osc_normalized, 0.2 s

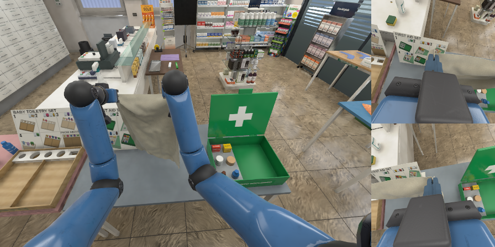R 681 -6 1295, 76 0 -65, 0 -100 0, 3. L 680 256 1295, 82 0 -58, 0 -100 0, 2. Base. Camera 114 -6 1649, 73 -6 -68, -8 -100 0

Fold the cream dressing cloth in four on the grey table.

[0.002, 0.003, 0.007, 0.000, 0.000, 0.000, 0.92, 0.000, 0.000, 0.008, 0.000, 0.000, 0.000, 1.00, 0.000, 0.000, 0.000]
